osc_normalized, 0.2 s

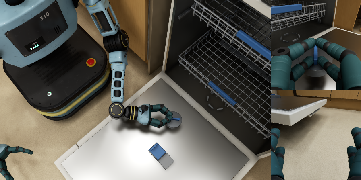R 274 -416 152, 95 32 -7, 32 -95 5, 112, tips 19 -66 131, 19 66 131, -19 66 131, -19 -66 131. L 586 192 265, 73 67 -13, 68 -73 0, 0, tips 19 6 131, 19 -7 130, -19 -10 131, -19 10 131. Camera 741 -92 1239, -32 25 -91, 67 74 -3

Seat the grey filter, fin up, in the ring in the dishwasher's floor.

[0.000, 0.000, 0.000, 0.000, 0.000, 0.000, -1.00, 0.000, 0.000, 0.000, 0.000, 0.000, 0.000, 0.000, 0.000, 0.000, 0.000, 0.000, 0.000, 0.002, 0.005, -0.001, 0.002, 0.002, 0.005, 1.00, 0.000, 0.000, 0.000, 0.000, 0.000, 0.000, 0.000, 0.000, 0.000, 0.000, 0.000, 0.000]
